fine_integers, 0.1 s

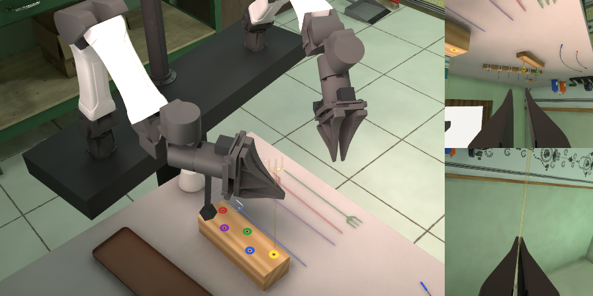R 554 -284 216, 93 36 -4, -36 93 -2, 1. L 561 -85 167, 58 -55 -59, 64 77 -9, 15. Camera 892 -798 874, -50 55 -67, 76 65 -3
55426,-28351,21582,-3142,15903,2732,132,56051,-8503,16663,7145,21341,-4782,1533

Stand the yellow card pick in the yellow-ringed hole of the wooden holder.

55539,-28406,20790,-3195,16038,2700,0,56048,-8514,16669,7124,21347,-4793,1531
